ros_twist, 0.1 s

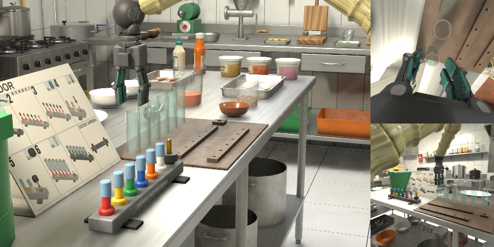R 837 -357 1047, -1 0 -100, -92 40 1, 54. Base. Camera 803 1325 1388, -6 -97 -24, -100 7 -1

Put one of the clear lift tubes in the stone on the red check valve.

twist: {linear: {x: -0.004, y: 0.005, z: -0.051}, angular: {x: 0.00, y: 0.00, z: 0.00}}
gripper: {position: 0.054}
cmd_vel: {linear: {x: 0.000, y: 0.000}, angular: {z: 0.00}}
